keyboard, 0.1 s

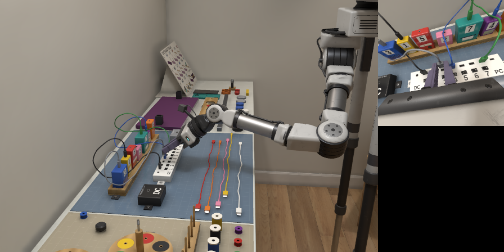R -88 544 1256, -79 60 13, 17 0 99, 15. Base. Camera 1381, -1 34 94, 100 2 0

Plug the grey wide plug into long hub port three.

> a1 f4 e1 x15
